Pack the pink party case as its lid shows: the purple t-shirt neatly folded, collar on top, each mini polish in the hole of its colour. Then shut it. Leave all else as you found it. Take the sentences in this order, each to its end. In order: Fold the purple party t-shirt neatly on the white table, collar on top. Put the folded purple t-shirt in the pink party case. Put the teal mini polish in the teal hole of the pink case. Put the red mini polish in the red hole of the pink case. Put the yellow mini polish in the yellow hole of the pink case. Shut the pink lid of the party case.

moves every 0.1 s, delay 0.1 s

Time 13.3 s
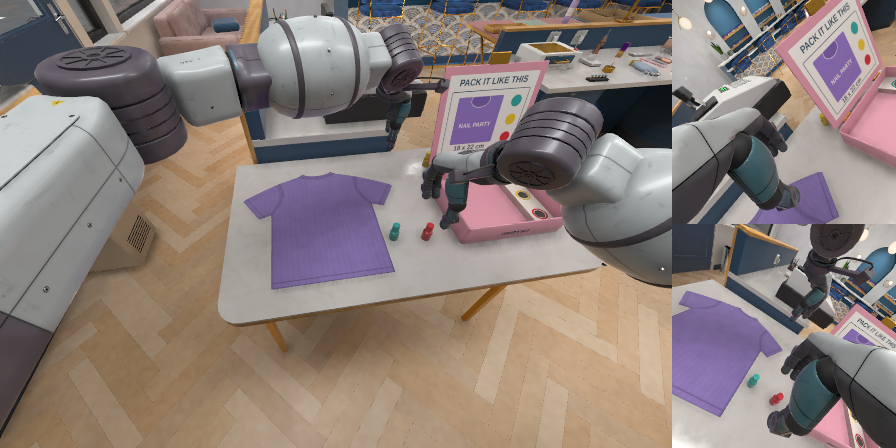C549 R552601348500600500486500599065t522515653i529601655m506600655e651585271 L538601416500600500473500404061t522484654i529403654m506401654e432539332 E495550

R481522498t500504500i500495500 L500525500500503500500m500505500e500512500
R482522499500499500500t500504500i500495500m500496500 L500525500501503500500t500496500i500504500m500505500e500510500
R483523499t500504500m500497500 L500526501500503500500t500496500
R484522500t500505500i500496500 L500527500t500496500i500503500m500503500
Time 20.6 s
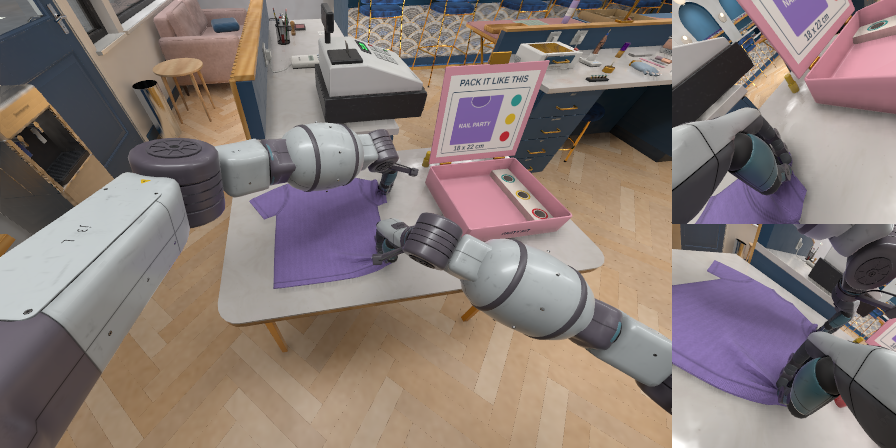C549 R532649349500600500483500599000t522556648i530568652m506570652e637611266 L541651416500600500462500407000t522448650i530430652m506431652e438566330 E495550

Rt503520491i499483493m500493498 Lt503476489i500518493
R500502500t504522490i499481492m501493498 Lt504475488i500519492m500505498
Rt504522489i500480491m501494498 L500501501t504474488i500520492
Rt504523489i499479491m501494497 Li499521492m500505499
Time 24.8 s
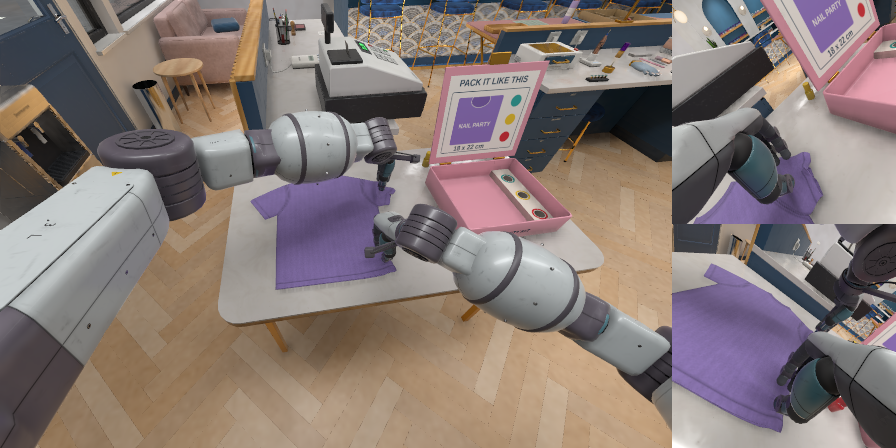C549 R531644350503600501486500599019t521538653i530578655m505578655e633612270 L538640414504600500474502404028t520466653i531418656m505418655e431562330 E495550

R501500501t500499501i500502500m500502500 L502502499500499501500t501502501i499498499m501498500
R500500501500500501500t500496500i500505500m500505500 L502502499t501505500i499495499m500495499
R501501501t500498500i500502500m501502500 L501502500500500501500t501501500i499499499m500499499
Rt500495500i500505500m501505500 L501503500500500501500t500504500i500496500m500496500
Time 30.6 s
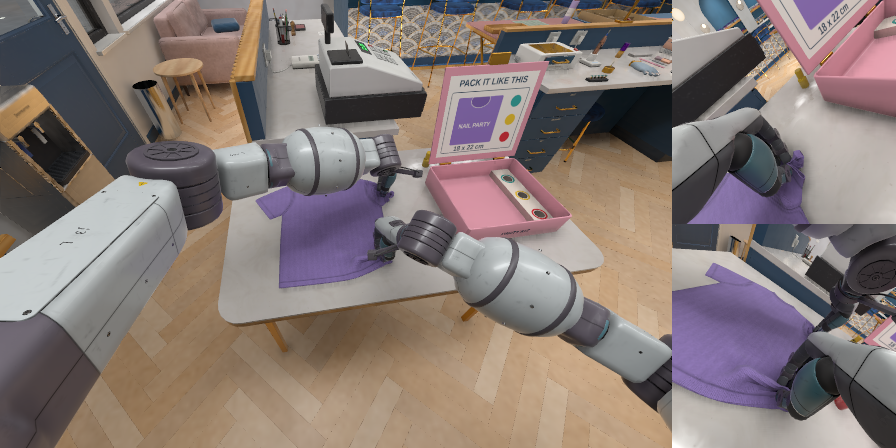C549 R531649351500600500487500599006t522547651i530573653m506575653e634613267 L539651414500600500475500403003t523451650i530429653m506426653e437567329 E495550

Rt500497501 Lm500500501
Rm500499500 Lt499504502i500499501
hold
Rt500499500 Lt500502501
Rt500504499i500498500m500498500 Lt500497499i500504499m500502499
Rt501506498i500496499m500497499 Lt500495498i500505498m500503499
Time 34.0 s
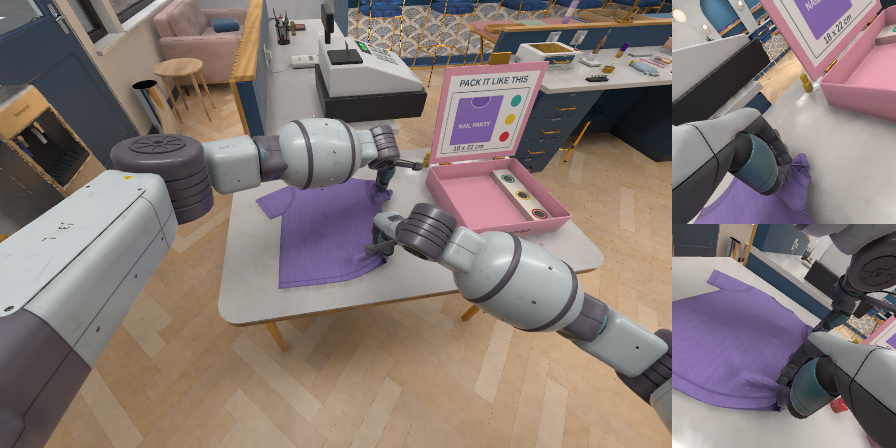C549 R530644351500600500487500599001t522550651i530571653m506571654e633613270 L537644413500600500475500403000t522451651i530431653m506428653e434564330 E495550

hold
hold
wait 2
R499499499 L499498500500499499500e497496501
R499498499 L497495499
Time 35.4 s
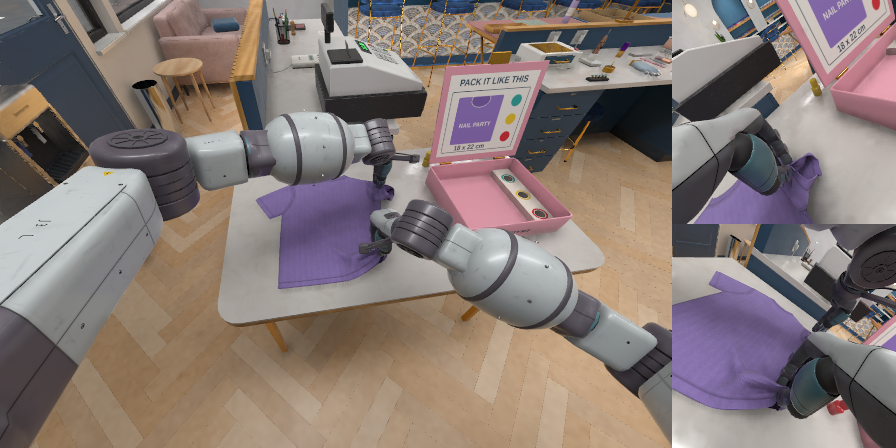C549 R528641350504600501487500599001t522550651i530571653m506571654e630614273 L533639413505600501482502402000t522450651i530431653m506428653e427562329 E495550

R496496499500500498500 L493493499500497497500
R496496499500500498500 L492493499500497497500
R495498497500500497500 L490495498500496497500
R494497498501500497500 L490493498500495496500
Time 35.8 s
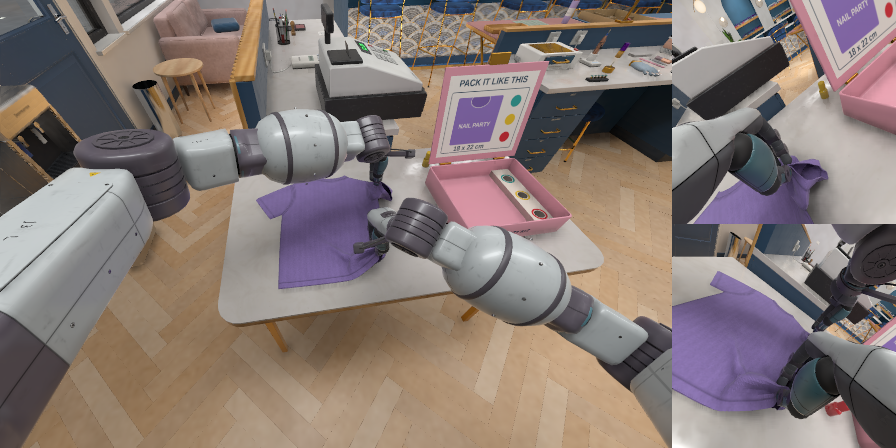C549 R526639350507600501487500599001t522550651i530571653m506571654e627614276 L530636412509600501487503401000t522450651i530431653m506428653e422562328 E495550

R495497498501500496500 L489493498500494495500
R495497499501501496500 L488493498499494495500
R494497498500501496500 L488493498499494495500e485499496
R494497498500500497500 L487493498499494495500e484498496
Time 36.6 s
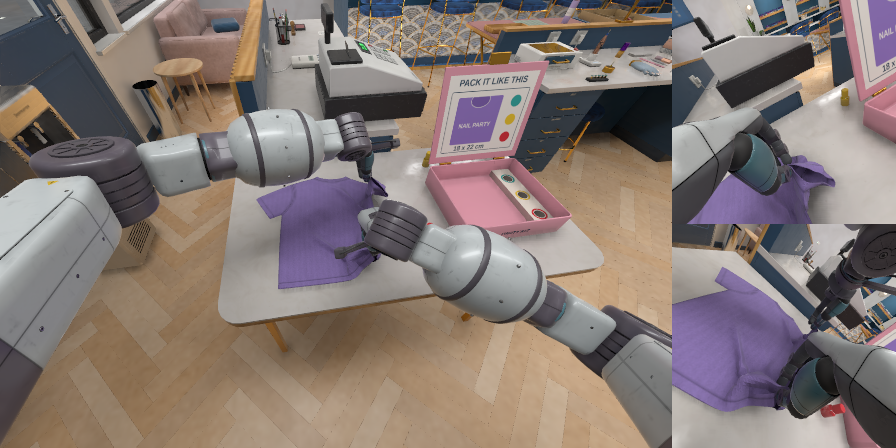C549 R522637348517598503488499599001t522550651i530571653m506571654e620617282 L520630411523597504504503400000t521450651i530431653m506428653e409563324 E495550

R494500498500500496500 L485500498499494494500
R494500498500500496500 L486500497499494494500t501498500
R494500498501500496500 L485501497499494494500
R493500498501500496500 L486501498499495494500
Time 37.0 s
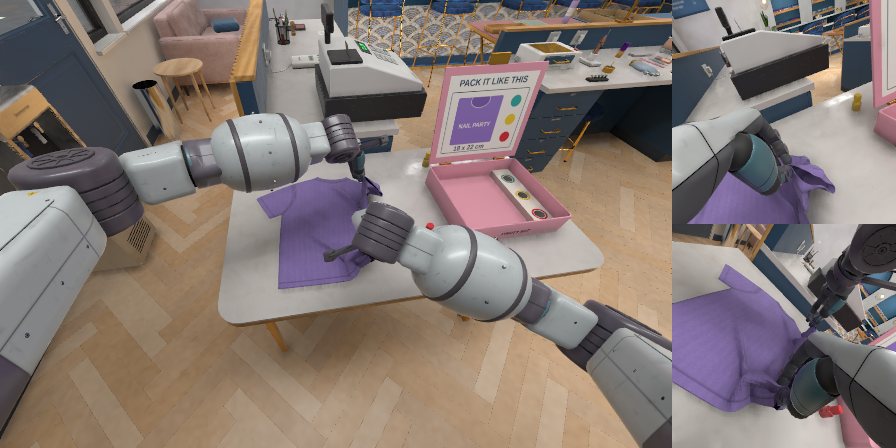C549 R520637347522597503488499599001t522550651i530571653m506571654e615618285 L515630410530595505512501401000t521450651i530431653m506428653e403566321 E495550

R493501497500500497500 L485502498498495494500m500501500e485505492
R493501498500500497500 L486502498498495494500i500502500e486504493
R494501498501500496500 L485502499499494494500e485504492
R493501498501500496500 L486504498499495494500
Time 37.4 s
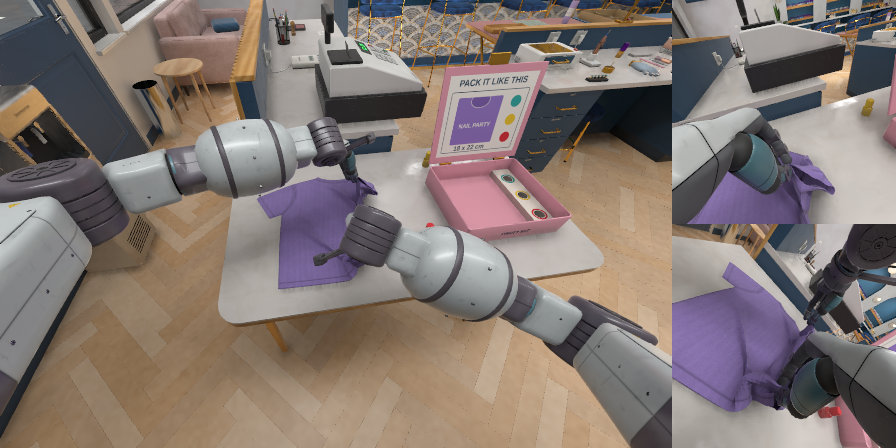C549 R518637347527596504488499599001t522550651i530571653m506571654e611619287 L510630409537593505519498402000t522450651i530431653m506429653e397569318 E495550

R493500498501500496500 L486502498499495494500t501497499i500503499
R493502498500500496500 L486503498498495494500m500501500
R494502498500500496500 L487504498499495494500
R494501499500500497500 L487503498499495495500
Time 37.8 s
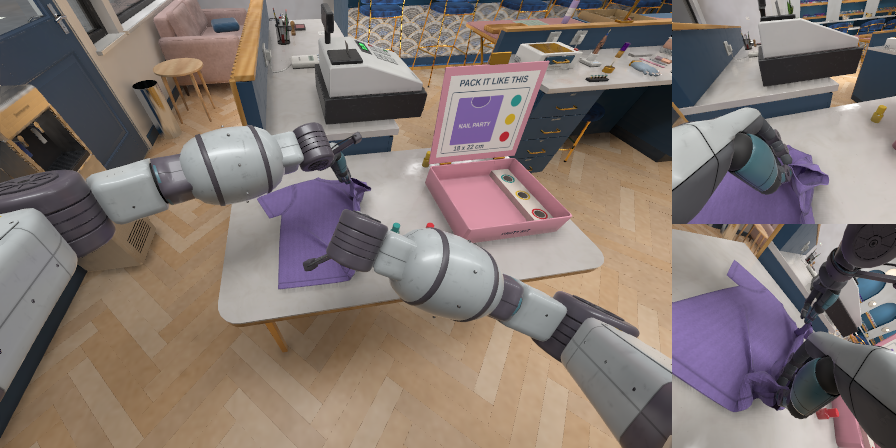C549 R515638346532595505488499599001t522550651i530571653m506571654e607620290 L504631408544589506526494404000t522450651i530432653m506430653e391572314 E495550

R494501498501500497500 L488504498499496495500
R494501498501500497500 L488503499499496495500
R494502498501500497500 L489504499499497495500
R494502498500500497500 L490505498499497496500
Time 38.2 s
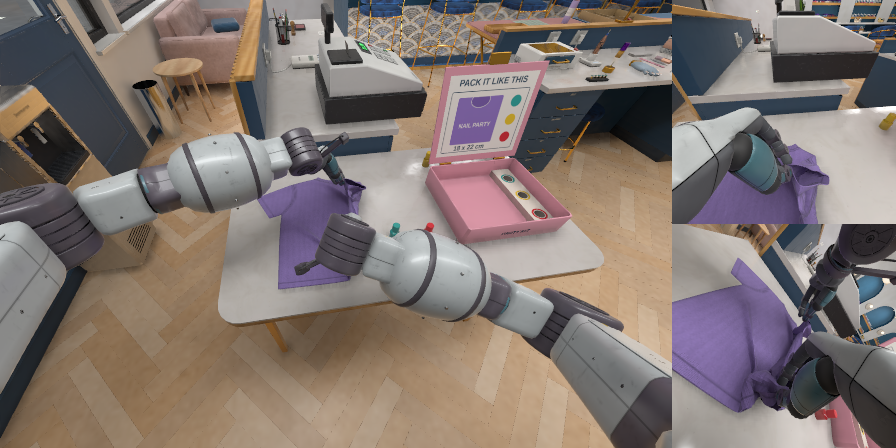C549 R513638345536593506488498599001t522550651i530571653m506571654e603621292 L500632408550586508532491406000t522450651i530432653m506430653e387575310 E495550

R495503498500500497500 L490505498499497496500e491502493
R495503499500500497500 L490505499499498496500
R495503499 L491505499499498496500
R495503498500500498500e496496508 L491507499499498496500
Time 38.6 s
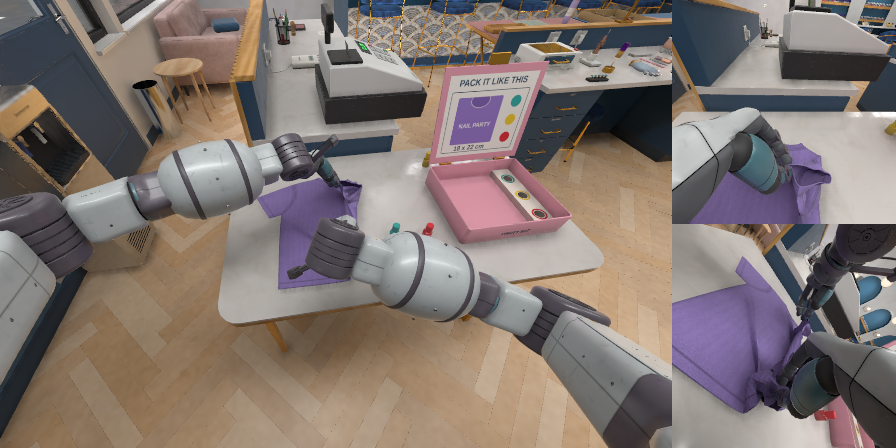C549 R511639345540591507488498599001t522550651i530571653m506571654e600622293 L496634407555583509534488407000t522450651i530432653m506430653e383576307 E495550

R494502498501500498500e503477524 L492506499499498497500
R496502499501500498500e509458538 L492506499499498497500
R497502500500500498500e508456538 L493505499499498497500
R498503500499500498500e504465529 L493507499499499497500
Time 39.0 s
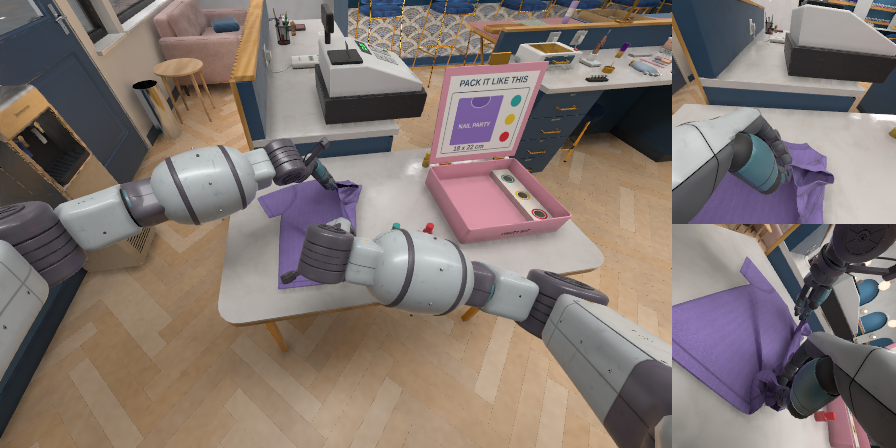C549 R509640344543590508488497599001t522550651i530571653m506571654e602609305 L493637406558581509536485408000t522450651i530432653m506430653e381578305 E495550

R497502499e499475521 L494505499500499498500
R498502499500500499500e498481515 L494504499500498498500
Re498490508
hold
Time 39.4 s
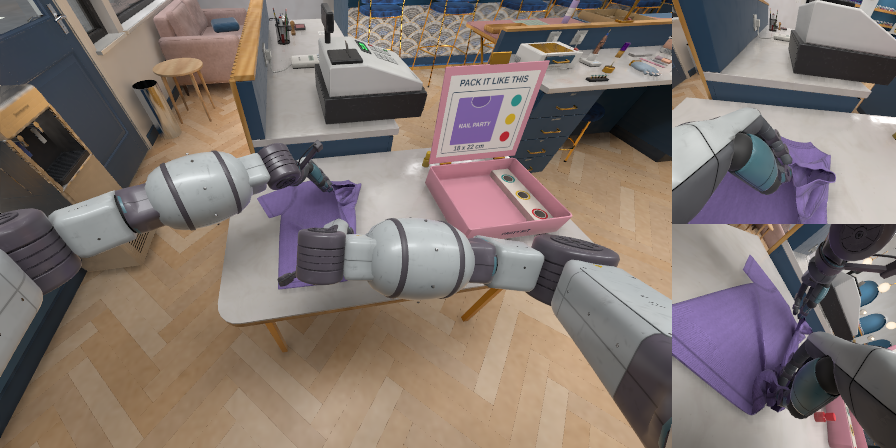C549 R508641344545589508487497599001t522550651i530571653m506571654e602600312 L490638406561579510538483409000t522450651i530432653m506430653e379580303 E495550

hold
hold
L500500500
hold
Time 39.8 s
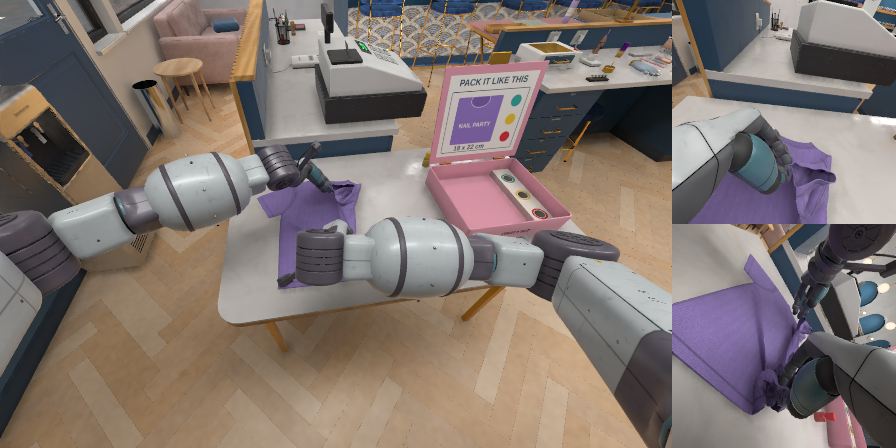C549 R508641344545589508487497599001t522550651i530571653m506571654e602600312 L490638406561579510538483409000t522450651i530432653m506430653e379580303 E495550

R501498500499501501500 L502499500500501501500
R503496501 L505496501500501502500
R505495501500500502500 L507494502501502503500
R506495501500500503500 L508494501501502503500
R506494501500500503500 L508494501501502504500
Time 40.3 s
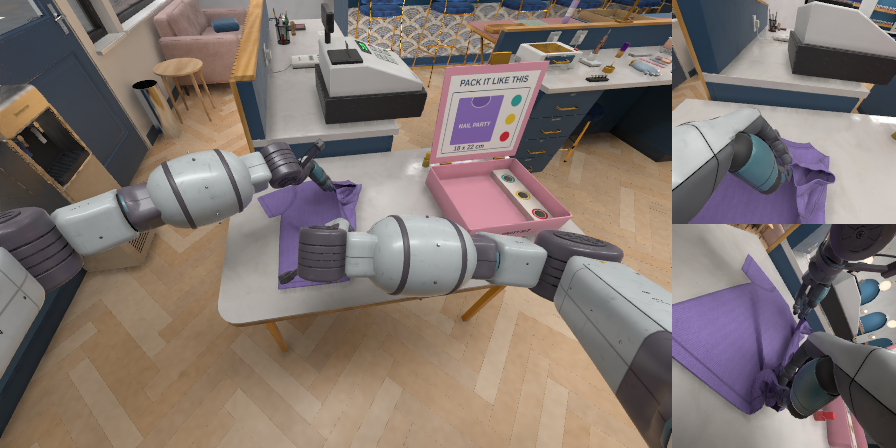C549 R510639344543590507488498599001t522550651i530571653m506571654e605600311 L492637406559580510536485408000t522450651i530432653m506430653e381578305 E495550

R506493502499500503500 L510493501501502504500
R506493502499500503500 L510493502501502504500
R507494502499500504500 L511493502501503504500e509491509
R507495502500500504500 L511493502501503505500e509490510
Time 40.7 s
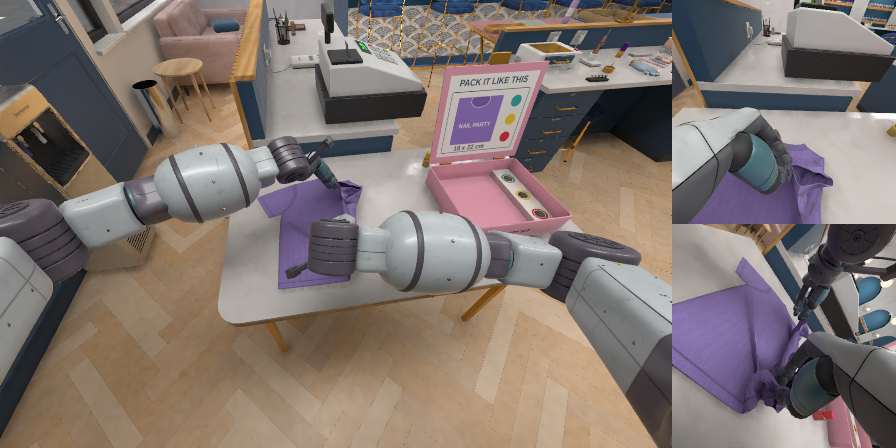C549 R512637345539592506488498599001t522550651i530571653m506571654e609598309 L496634407554583509534488407000t522450651i530432653m506430653e384576308 E495550

R508496502500500504500 L512493502501503505500e511491510
R508497501499500504500 L513496501501503505500e512494510
R508496502499500504500 L514494502501504505500
R509499502499500504500 L514497502501505506500
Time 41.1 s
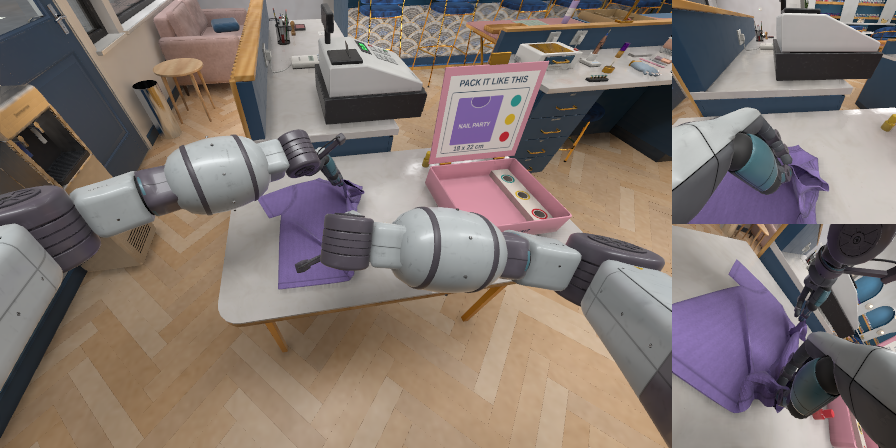C549 R514635346533594506488498599001t522550651i530571653m506571654e614597307 L501632408549587508531492405000t522450651i530432653m506430653e389573312 E495550

R509499502499500505500 L515495503502505507500
R509498502499500505500 L516496503502506507500
R510498502500500505500 L518496502501506507500
R510499503500500505500e517492491 L517497502501506507500
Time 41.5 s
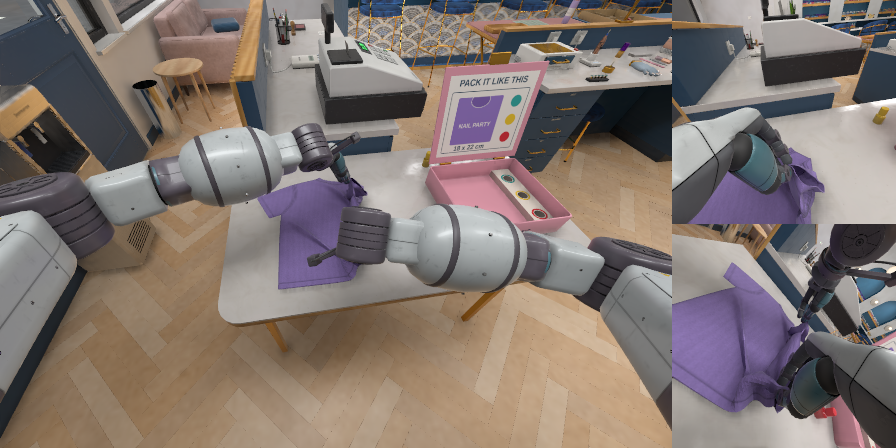C549 R518635346528596504488499599001t522550651i530571653m506571654e621595302 L507631408541591506523496403000t522450651i530432653m506430653e395570316 E495550

R510499503499500505500 L517496503502506507500e517488512
R509499503499500505500 L516498503502506507500
R509499502499500505500 L517497502502506507500
R509500502499500505500 L516499502501506507500
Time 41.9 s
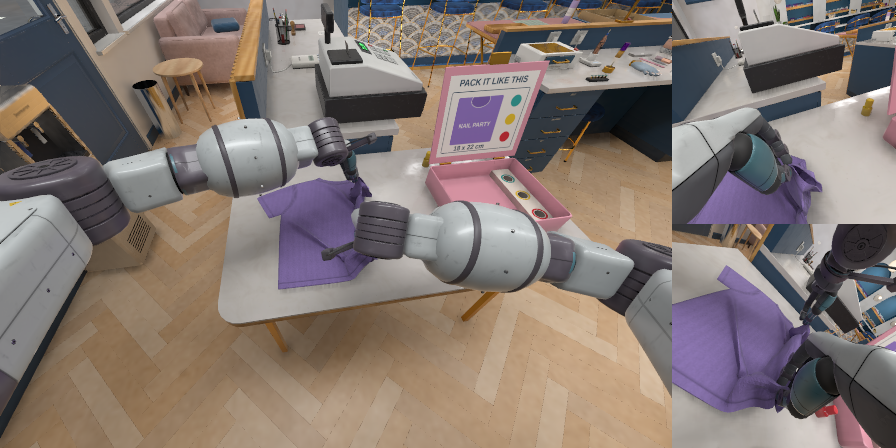C549 R521634347521598504488499599001t522550651i530571653m506571654e628592298 L513630410533594505515500401000t522450651i530432653m506430653e402566321 E495550

R508500502499500505500 L517499502501507507500
R507501503500500504500 L516501503501507507500
R506502502500500504500 L516502503501507506500
R506503502499499504500 L516504503501507506500e518493508
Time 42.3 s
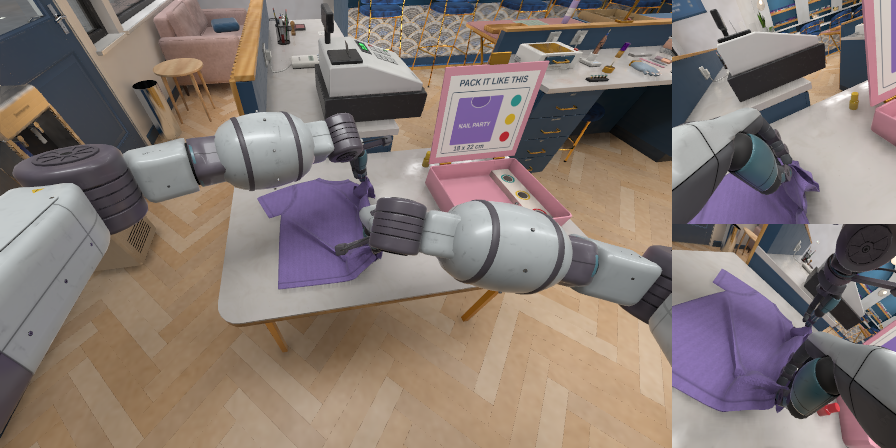C549 R524635348515599503488499599001t522550651i530571653m506571654e633591294 L519630410524597504506502400000t522450651i530432653m506430653e409564324 E495550

R506504502499499504500 L516505503500507506500e519493507
R506504502499499503500 L516507503500507506500e519495507
R506504502500500503500 L515507503501507505500e518497506
R505506502500500504500 L514509502501507505500
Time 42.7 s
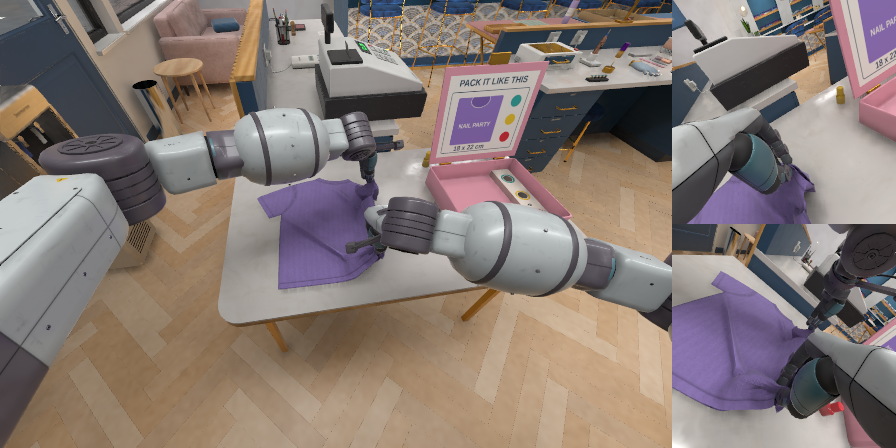C549 R526636349510599502487500599001t522550651i530571653m506571654e637589291 L526632412516599502495503400000t522450651i530432653m506430653e417562327 E495550

R505505503500500504500 L513507503501507505500
R505506502499499503500 L512508502500506505500
R504505502499499503500 L511508502500505505500
R503505502 L510509502500504504500
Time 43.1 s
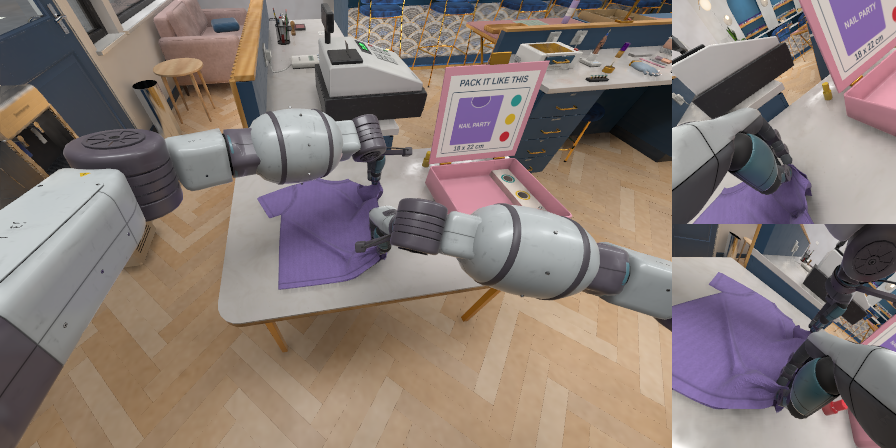C549 R528639350505600501486500599001t522550651i530571653m506571654e640588287 L531636413508600501485502401000t522450651i530432653m506430653e424561329 E495550

R503506501500500502500 L510510502500504503500
R503507501500500502500 L508511502500504503500
R503507501500500502500 L508510502500504503500
R503507501500500502500 L507510502500503503500
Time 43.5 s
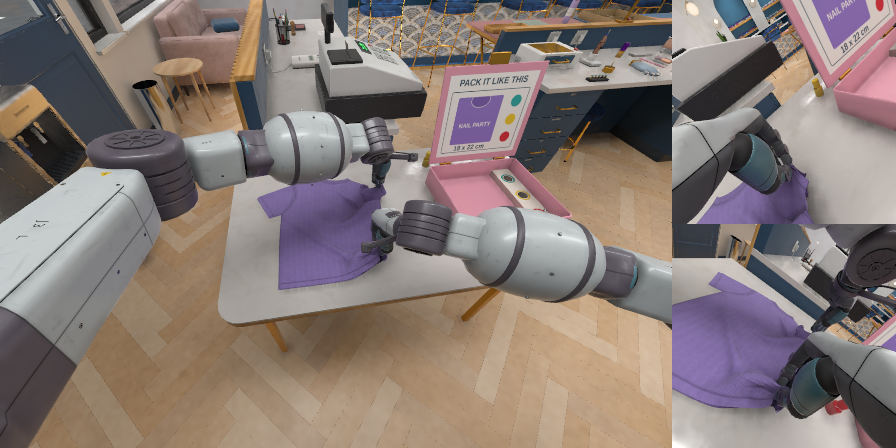C549 R529641350503600501486500599001t522550651i530571653m506571654e642588285 L534640413504600500480501402000t522450651i530432653m506430653e429563329 E495550

R503507501500500502500 L507510502500503503500
R502507501 L506509502500503502500e511500501
R502506501500500501500 L505508502e509499501
R502505500 L503507502500501501500e507500501
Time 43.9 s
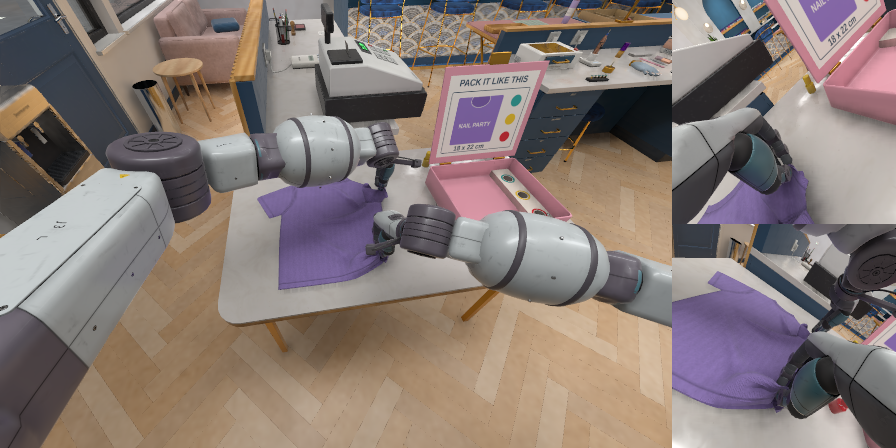C549 R530644351501600501486500599001t522550651i530571653m506571654e642589283 L537644414501600500476500403000t522450651i530432653m506430653e434563330 E495550

R502506500 L503508501
R501505500 L503506501
R501504501 L502505501
R501504500 L502505501
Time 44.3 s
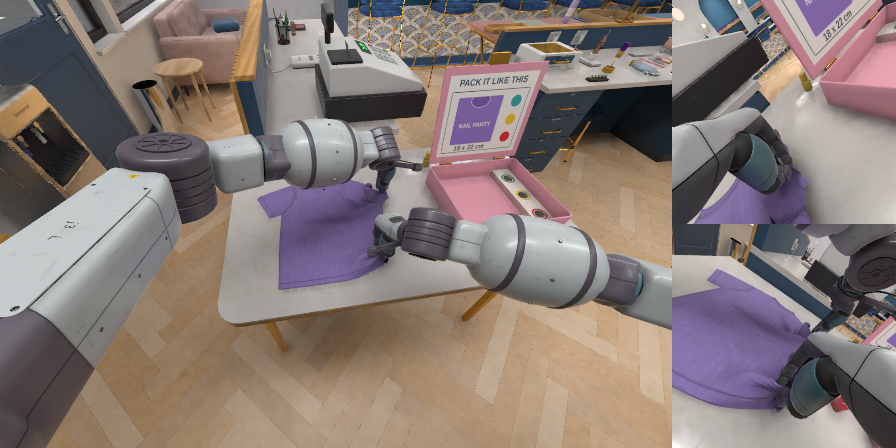C549 R531646351500600501486500599001t522550651i530571653m506571654e643589282 L538647414500600500475500403000t522450651i530432653m506430653e436564330 E495550

R501504500 L501505501
R501504500 L501504501
R501504500 L501505501
hold
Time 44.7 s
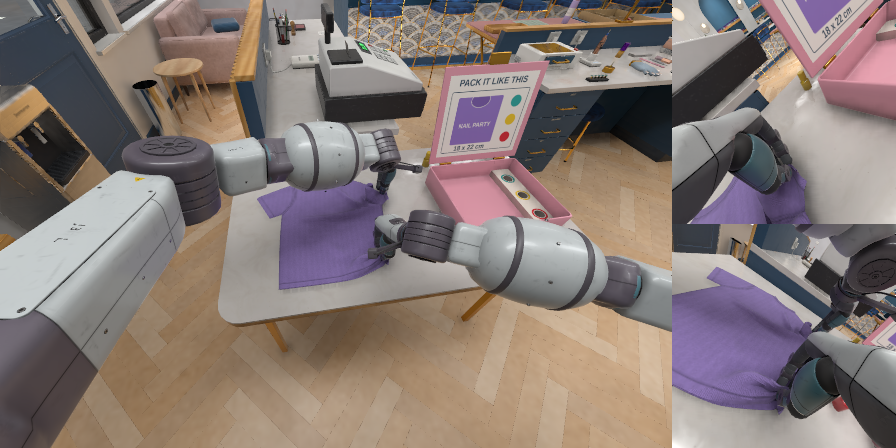C549 R531647351500600501486499599001t522550651i530571653m506571654e643590282 L538649415500600500475500403000t522450651i530432653m506430653e437566330 E495550

R500501500
hold
hold
L502496503
R499499501 L503492506
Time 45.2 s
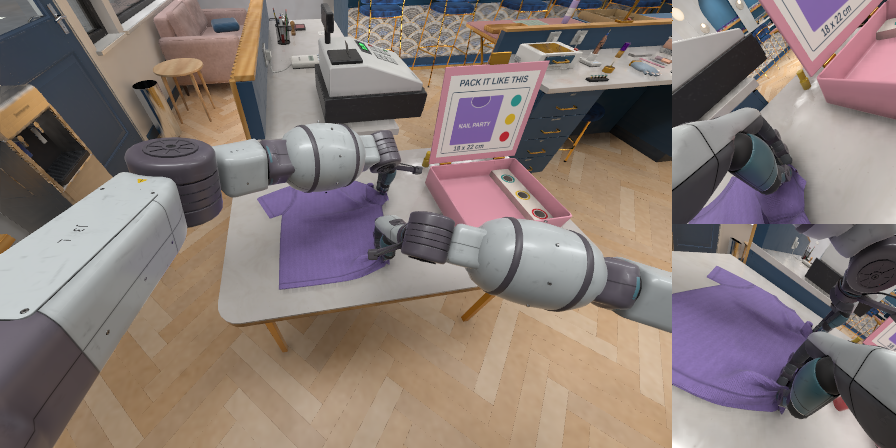C549 R531648351500600501486499599001t522550651i530571653m506571654e643590282 L539649415500600500475500403000t522450651i530432653m506430653e437566330 E495550

R499498502 L505490508
R499498502 L504491508
R499499501 L504491508
R498499501 L503491508
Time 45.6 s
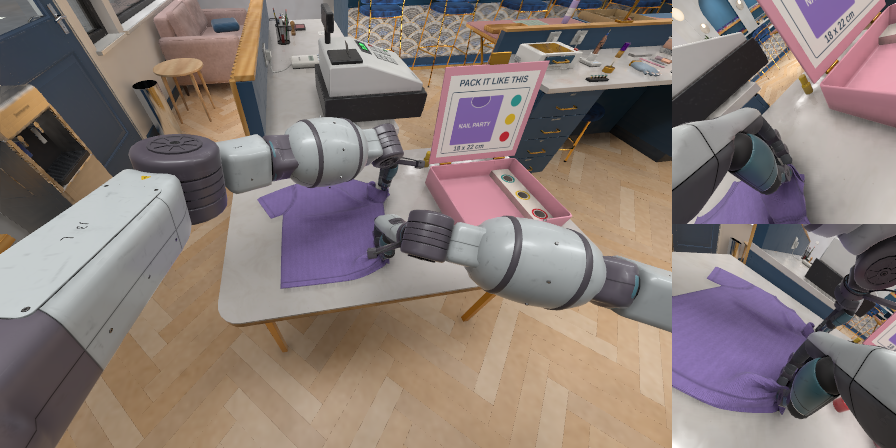C549 R531647352500600501487499599001t522550651i530571653m506571654e643590282 L540646418500600500475500403000t522450651i530432653m506430653e440564330 E495550

R498499501 L503492507
L503493505
L502495504
R500499501 L502497503t500501501i500500501m500499501
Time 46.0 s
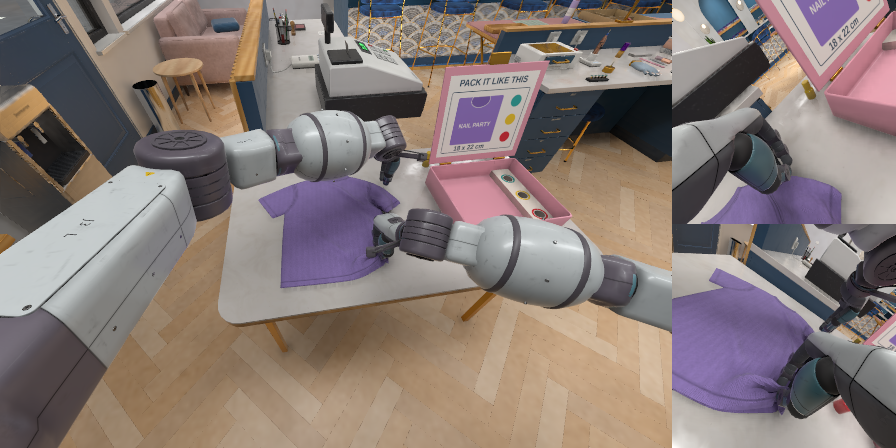C549 R530647352500600501486500599001t522550651i530571653m506571654e642590283 L541643420500600500475500403000t522449651i530433653m506430653e442563331 E495550

Lt500506502i500495501m500498501
L501499502t500504502i500497501
Rt500500501i500499500 Lt500504501i500497500
Rt500494502i500502501m500503501 Lt500503501i500497501m500498501
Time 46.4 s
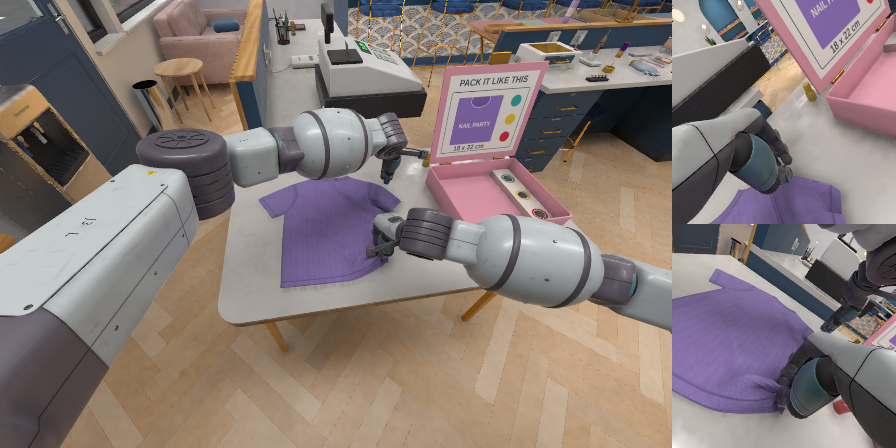C549 R530647352500600501486499599001t522550651i530571653m506571654e642590283 L542642421500600500475500403004t522454653i530430654m506428654e443563331 E495550

Rt500490502i500505501m500506501 L500500501t500507501i500494501m500495501
Rt500490502i500505501
Rt500494501 L500500501t500505500
hold
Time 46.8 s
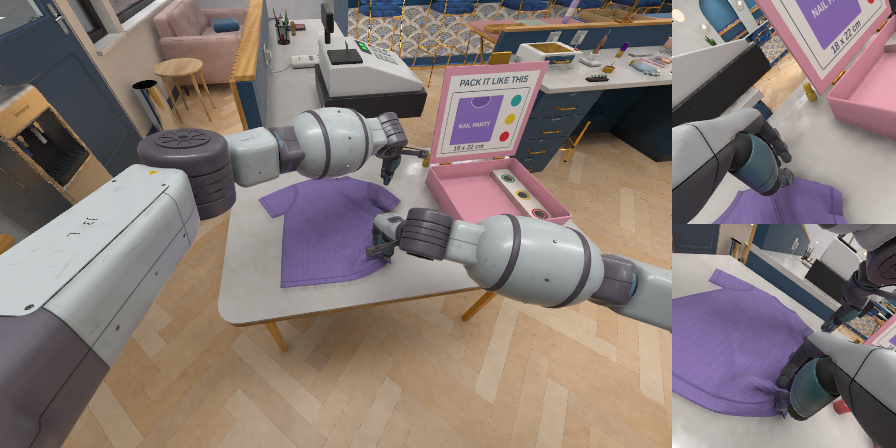C549 R530647352500600501486499599016t522540654i530576654m506577655e642590283 L542642422500600500475500403016t522460653i530424655m506424655e443563331 E495550

hold
Rt500499500i500501500
Rt500497500i500503500m500503500 Lt500503500i500497500m500497499
L500500501
hold
